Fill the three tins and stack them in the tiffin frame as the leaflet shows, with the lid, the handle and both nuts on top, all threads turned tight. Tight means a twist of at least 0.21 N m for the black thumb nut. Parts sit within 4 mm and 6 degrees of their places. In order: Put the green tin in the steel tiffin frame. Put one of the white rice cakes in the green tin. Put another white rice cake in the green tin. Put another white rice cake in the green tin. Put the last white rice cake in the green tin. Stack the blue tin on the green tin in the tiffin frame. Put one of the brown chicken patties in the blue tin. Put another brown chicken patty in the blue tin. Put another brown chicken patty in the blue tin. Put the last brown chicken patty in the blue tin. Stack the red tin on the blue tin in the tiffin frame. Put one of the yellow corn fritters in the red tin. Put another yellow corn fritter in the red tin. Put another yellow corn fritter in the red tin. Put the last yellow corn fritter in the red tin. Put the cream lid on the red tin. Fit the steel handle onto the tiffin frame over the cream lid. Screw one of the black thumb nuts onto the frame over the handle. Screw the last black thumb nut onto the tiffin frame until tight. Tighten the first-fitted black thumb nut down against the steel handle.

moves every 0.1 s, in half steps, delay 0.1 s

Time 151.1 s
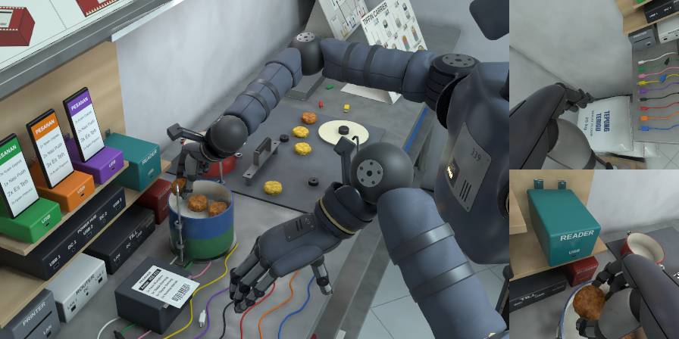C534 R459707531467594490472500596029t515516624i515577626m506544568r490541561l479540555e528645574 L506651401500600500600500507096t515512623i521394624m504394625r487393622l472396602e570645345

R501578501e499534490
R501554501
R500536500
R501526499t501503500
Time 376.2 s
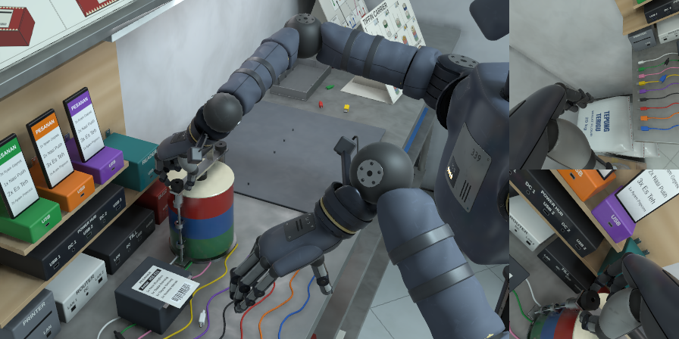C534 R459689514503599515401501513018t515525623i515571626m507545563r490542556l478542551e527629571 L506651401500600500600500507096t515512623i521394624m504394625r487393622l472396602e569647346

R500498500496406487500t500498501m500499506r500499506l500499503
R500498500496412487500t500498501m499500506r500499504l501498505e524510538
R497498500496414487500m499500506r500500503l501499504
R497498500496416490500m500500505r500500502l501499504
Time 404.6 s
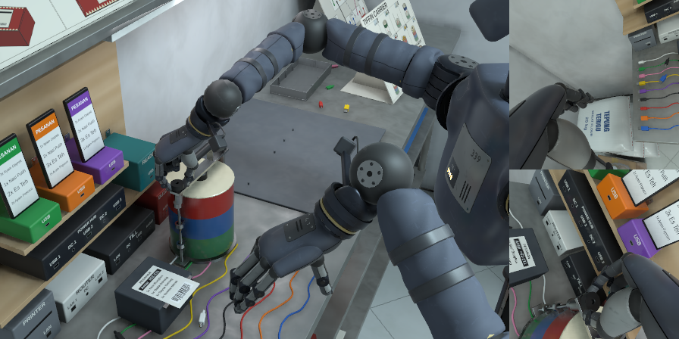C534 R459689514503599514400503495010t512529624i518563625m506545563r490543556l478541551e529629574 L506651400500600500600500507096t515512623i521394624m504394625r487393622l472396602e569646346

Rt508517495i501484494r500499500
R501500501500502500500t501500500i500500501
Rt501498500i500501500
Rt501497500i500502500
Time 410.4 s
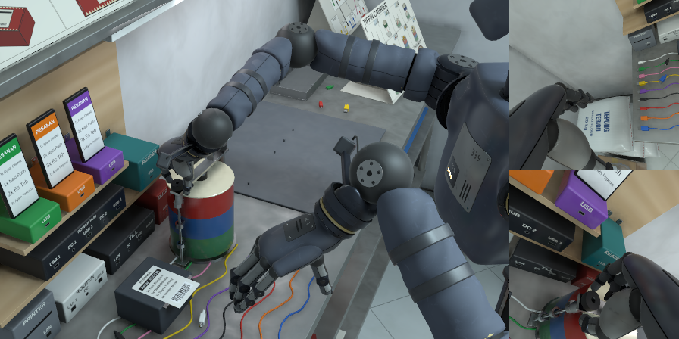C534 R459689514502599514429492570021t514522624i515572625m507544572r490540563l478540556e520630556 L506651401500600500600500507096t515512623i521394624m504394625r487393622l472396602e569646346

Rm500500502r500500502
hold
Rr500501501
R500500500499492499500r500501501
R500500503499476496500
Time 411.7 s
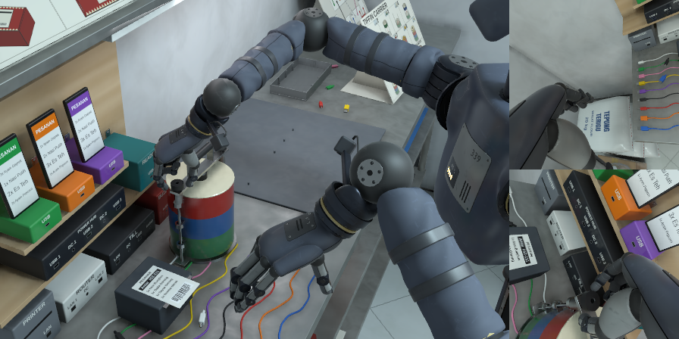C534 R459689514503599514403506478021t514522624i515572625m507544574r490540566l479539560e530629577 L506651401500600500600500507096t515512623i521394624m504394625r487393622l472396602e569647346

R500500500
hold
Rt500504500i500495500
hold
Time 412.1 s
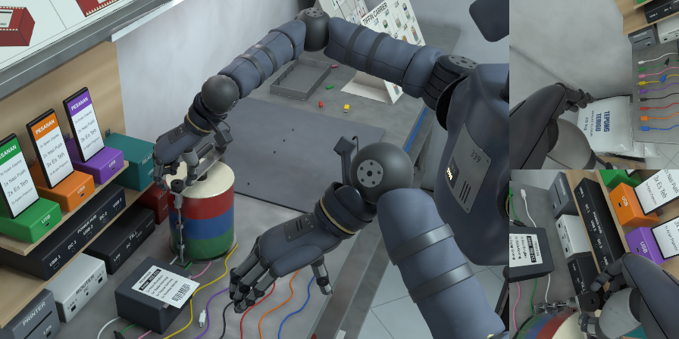C534 R459689514502599514404506474021t514522624i515572625m507544574r490540566l479539560e531629577 L506651401500600500600500507096t515512623i521394624m504394625r487393622l472396602e569647346

Ri500495500
Rt500503500i500495500
Rt500503500i500495500
Rt500503500i500494500
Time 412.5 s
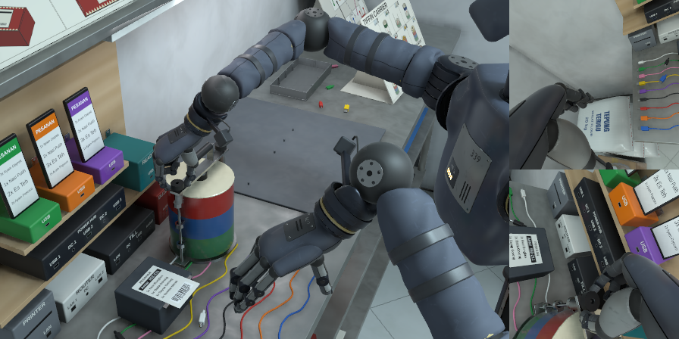C534 R459689514502599514404506474013t515527624i515566626m507544574r490540566l479539560e531629577 L506651400500600500600500507096t515512623i521394624m504394625r487393622l472396602e569647346

Rt501500500i500498499
Rt501512497i502486496m500500498r500500499l500500499
Rt503525491i505474489m500500497r500500497l500500497
Rt504534486i507466484m500500497l501500497
R501498499500508500500m500500497r500500497
R503498497500522503500m500500497r500500497l501501497
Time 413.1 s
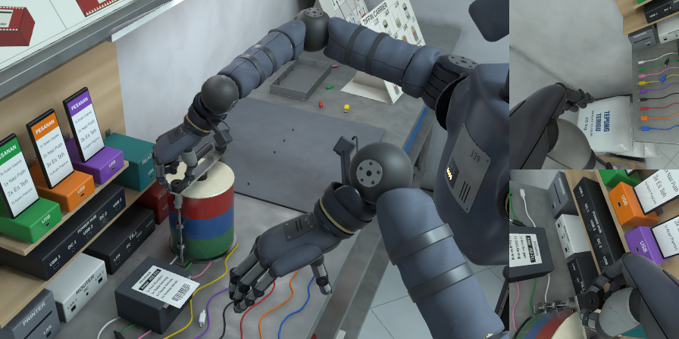C534 R459689514503599514403506475010t515529624i516563625m507544571r490540563l479539557e530629577 L506651401500600500600500507096t515512623i521394624m504394625r487393622l472396602e569647346

R501500499503542506500m500500497
R501500501503562508500m500500497r500500497l500500498
R501498501501556507500t509533486m500500497r500500497l500500498
R503498503501530504500
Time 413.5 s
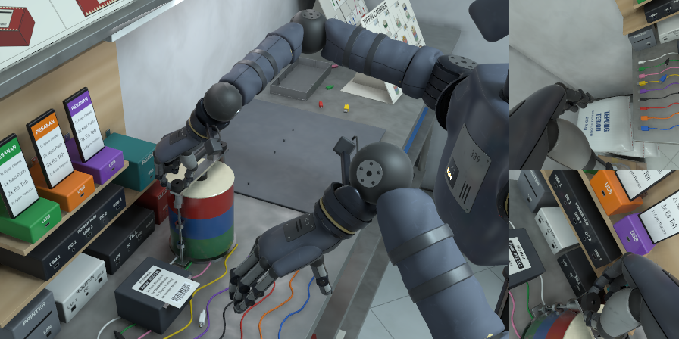C534 R458689513502599513400501509009t507529623i516563625m507544568r490540560l479540554e527629571 L506651400500600500600500507096t515512623i521394624m504394625r487393622l472396602e569647346

Rt515533487m500500497r500501498l500501498
hold
Rt517533486i506469485m500501497r500501498
R503498503500508500500
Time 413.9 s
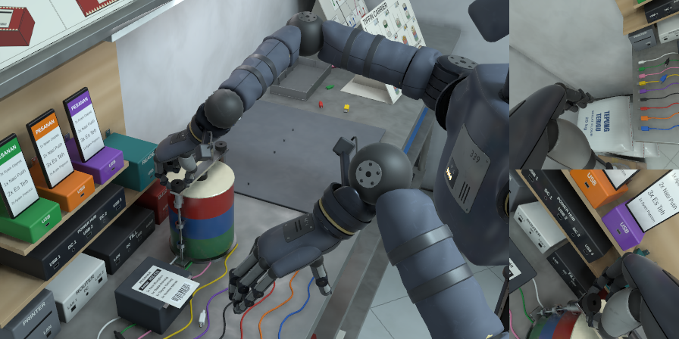C534 R458689513502599514401500517009t506529623i516562625m507544564r490541557l479540552e527629570 L506651400500600500600500507096t515512623i521394624m504394625r487393622l472396602e569647346

R503498503501518501500t517533486r499501499l500501499e493490484
R503498503501526501500
R503498503501528504500t518533486r499502499
R504498501500522503500
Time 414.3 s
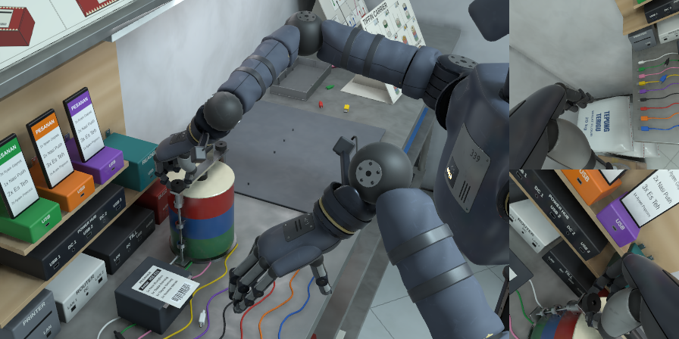C534 R458689514502599513405498530010t507529623i516562625m507545563r490542556l478541551e525628567 L506651400500600500600500507096t515512623i521394624m504394625r487393622l472396602e569646346

R504498501501512501500t519534486i506470486
Rt510518495i502484494
Rt499500500i500499500r500499500
Rt500498500i500501500
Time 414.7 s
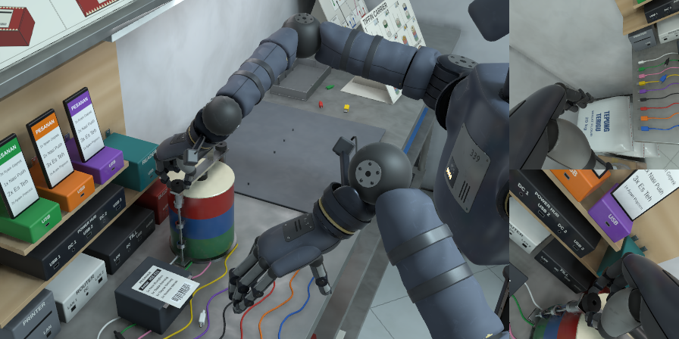C534 R458689514502599514407497536010t507529623i516563625m507545563r490543556l478542551e524628566 L506651400500600500600500507096t515512623i521394624m504394625r487393622l472396602e569646346

R503498503t501497500i500502500
Rt502496500i500502500
Rt503493500i500506499m500499503r500499502l500499501
Rt505495501i500507500m500499507r500499504l501497503
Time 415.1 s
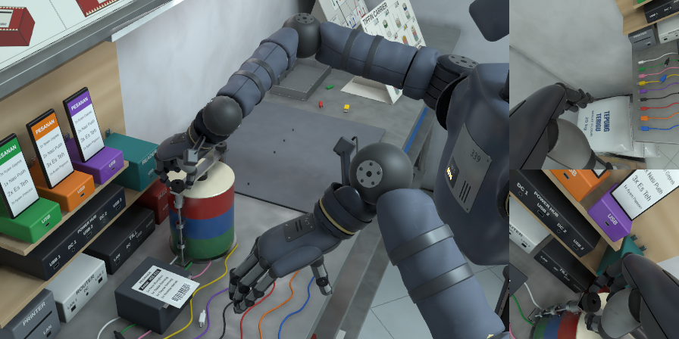C534 R459689514502599514407497537016t508525623i516567626m507545563r490542556l478541551e524628566 L506651400500600500600500507096t515512623i521394624m504394625r487393622l472396602e569646346

Rt505497501i499505500m500498507l501498505
R500500500t504500501i499501500m499500506r500499506
Rt503501500m499500505l500500502
Rr500500504l500500502
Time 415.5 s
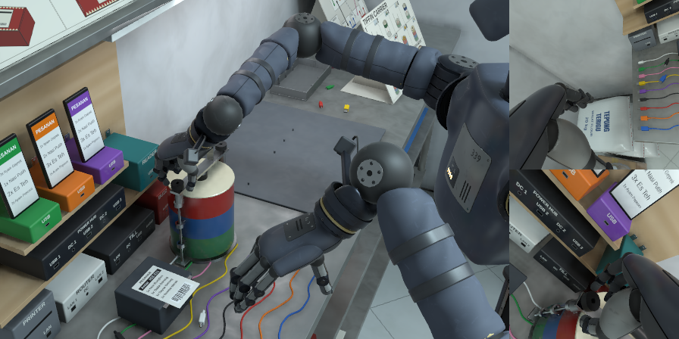C534 R459689514502599514407497537022t513521624i515573625m506543571r490540562l479539556e524628566 L506651400500600500600500507096t515512623i521394624m504394625r487393622l472396602e569646346

Rr500500502
Rr500500502l501500502
hold
Rl500500502
R500500500499492499500
R500500500499476496500l500500501
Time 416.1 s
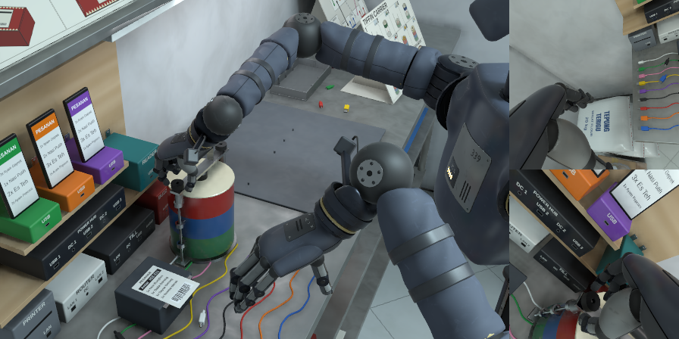C534 R459689514502599514407497536021t514522624i515573625m506543574r490540566l479539559e525628566 L506651400500600500600500507096t515512623i521394624m504394625r487393622l472396602e569646346

R501500501499468496500
R501500501499466496500
R500500500499466496500
R500500500499466496500
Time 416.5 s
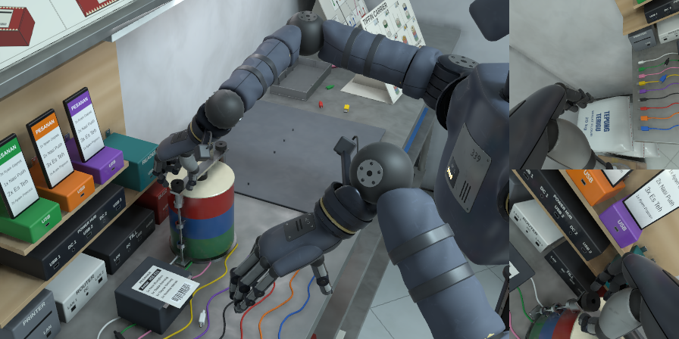C534 R459689514502599514401501513021t514522624i515573625m506543574r490540566l478539559e527629572 L506651401500600500600500507096t515512623i521394624m504394625r487393622l472396602e569646346

R500498500499472496500e510494516
hold
hold
R501502501500500500500
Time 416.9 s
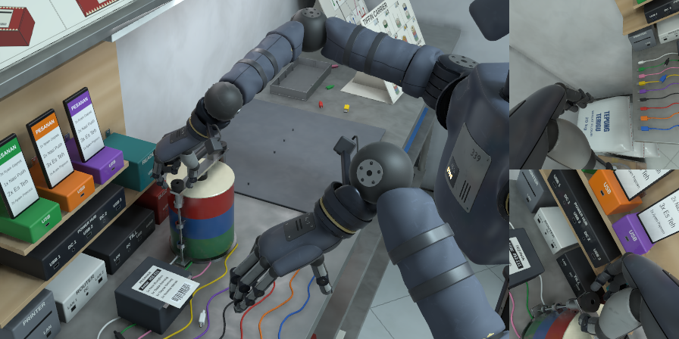C534 R459689514503599514400503498021t514522624i515573625m506543574r490540566l478539559e529628574 L506651401500600500600500507096t515512623i521394624m504394625r487393622l472396602e569646346

Rt500504500i500496500
hold
Ri500496500
Rt500503500i500496500
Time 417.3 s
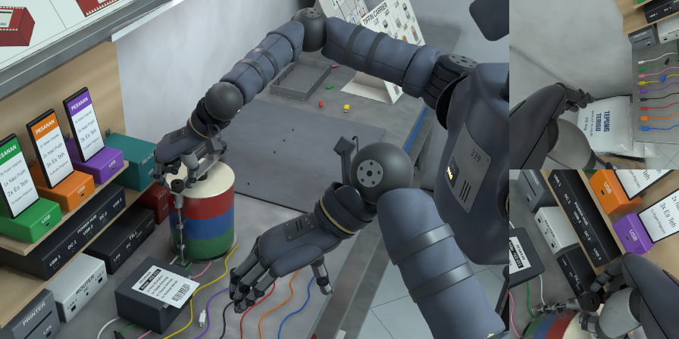C534 R459689514503599514400503497016t515525624i515570625m506543574r490540566l478539559e529628574 L506651401500600500600500507096t515512623i521394624m504394625r487393622l472396602e569646346

Rt500503500i500496500
Rt500503500i500495500
Rt500499500i500495500
Rt501504499i501495499
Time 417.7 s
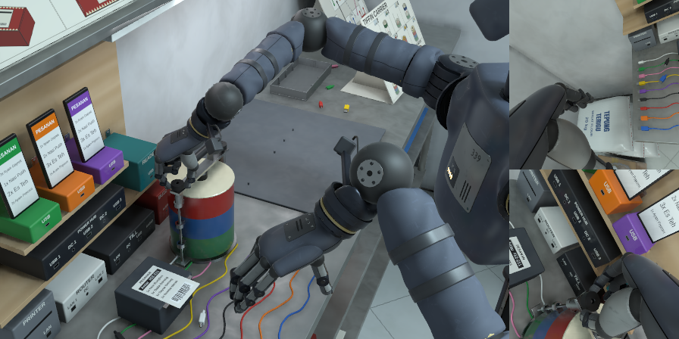C534 R459689514502599514400503498013t515527624i515565626m506543574r490540566l478539559e529628574 L506651400500600500600500507096t515512623i521394624m504394625r487393622l472396602e569646346

Rt502518495i503483494m500500498r500501498l501501498
Rt504531489i505472488m500500497r500500497
R501498499501508501500t504534486i505469485m500500497r500500497l501500497
R501498499500522503500t504534485i506469485m500500497r500500497l500500498
R500500500500542506500i506468485m500500497r500500497l500500498
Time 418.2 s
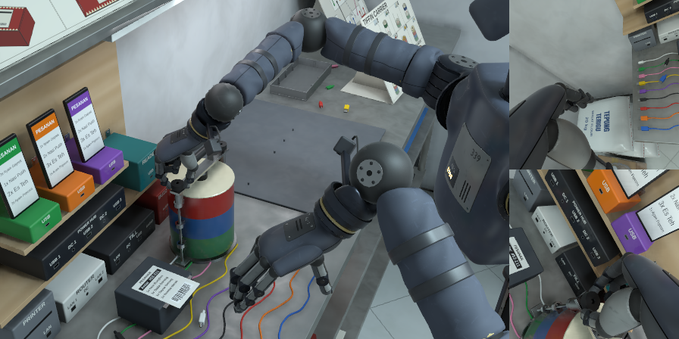C534 R459689514503599514400502505009t513529624i516564625m506543570r490540562l479539556e528628573 L506651401500600500600500507096t515512623i521394624m504394625r487393622l472396602e569646346

R500500500503562508500m500500497r500500497l500500498
R500498500503558508500t508533486m500500497r500500497l501501498
R501498501501530504500
Rt514533486m500500497r500501497l500501498
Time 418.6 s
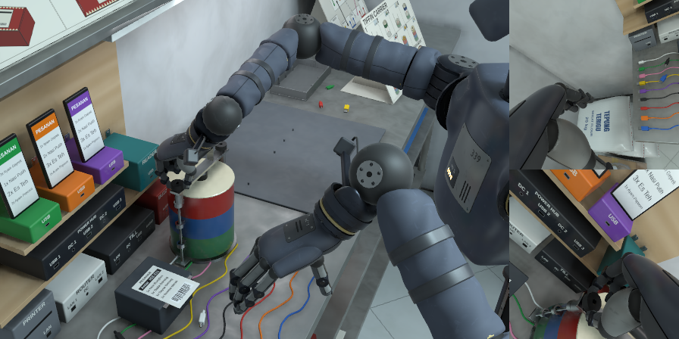C534 R459689513502599514408497539008t506530623i517563625m506543566r490540559l479540554e524629565 L506652400500600500600500507096t515512623i521394624m504394625r487393622l472396602e569646346

hold
Rt517533486m500501498l500500498
R503498503500506500500
R503498503501516501500m500501498r500501499l500501499
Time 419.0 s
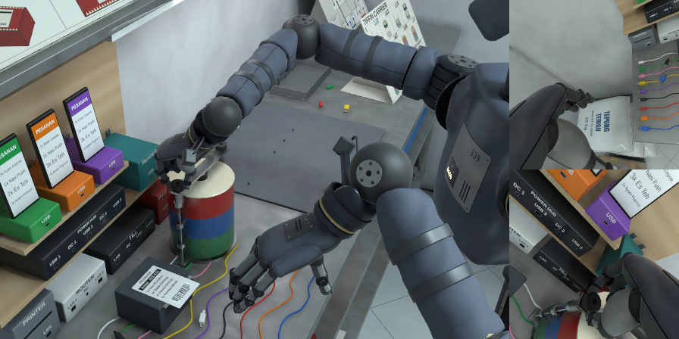C534 R459689514502599513409496541008t507530623i518563625m506544564r490541557l479541552e524629565 L506651400500600500600500507096t515512623i521394624m504394625r487393622l472396602e569646346

R503498503501522501500t517534485
R503498503500524503500e490494476
R503498503500520503500t519534485r499502499
hold
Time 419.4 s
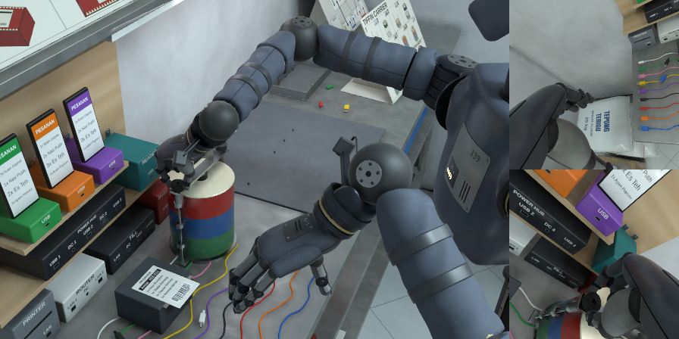C534 R459689514502599513416494554009t507530623i518563625m506545562r490542556l478542551e522628561 L506651400500600500600500507096t515512623i521394624m504394625r487393622l472396602e569646346

Rt511518495i501483494r500501500
Rt499500500i500499500r501499500
Rt500499500i500501500
Rt500497500i499503500r500499500
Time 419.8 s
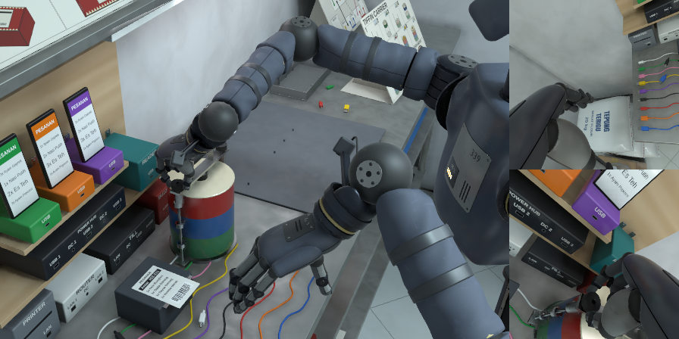C534 R459689514502599513416494555011t506528623i519564626m506545562r491542556l478542551e522628561 L506651400500600500600500507096t515512623i521394624m504394625r487393622l472396602e569646346

R503500500t501497500i499503500
Rt503492500i499506500m500499503r500499502l500499501
Rt505494501i498508500m500499507r500499504l500500503
Rt506497501i498505500m500498507l500499503
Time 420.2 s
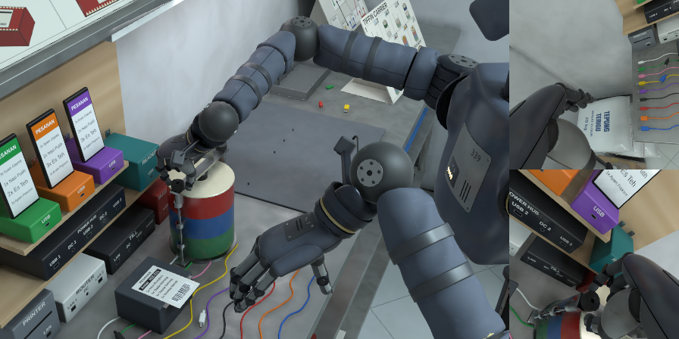C534 R459689514502599513417494555021t509522624i517571626m506544566r491541558l478541552e522628561 L506651401500600500600500507096t515512623i521394624m504394625r487393622l472396602e569646346

Rt505500501i498500500m500500506r500499506l501497504
Rm500500505l501498505
Rt502500500r500500504l500500503
Rr500500502l500500503
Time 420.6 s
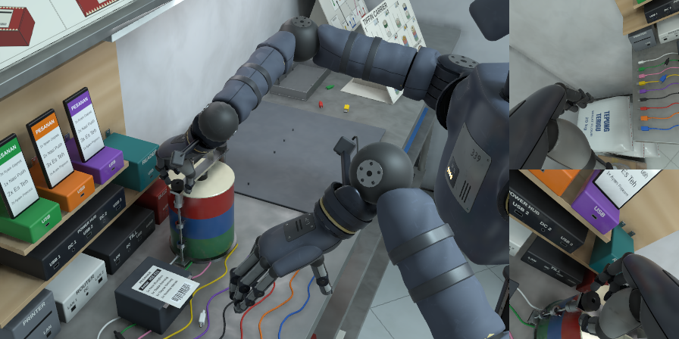C534 R459689514502599513417494555021t514522625i516572626m506543573r491540564l478539558e522628561 L506651401500600500600500507096t515512623i521394624m504394625r487393622l472396602e569646346

Rm500501501r499500502
hold
Rr500500501
R500500500501492499500
R500500503500478497500
R500498503499462496500
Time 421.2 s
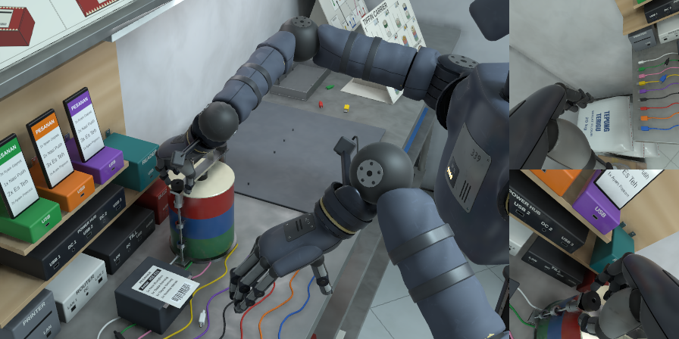C534 R459689514502599514414495551021t515521624i516572626m506544574r490540566l479539559e523628563 L506651400500600500600500507096t515512623i521394624m504394625r487393622l472396602e569646346

R500498503499448493500
R501498501499446493500
R500500500499454493500
R500500500499470496500e513496521
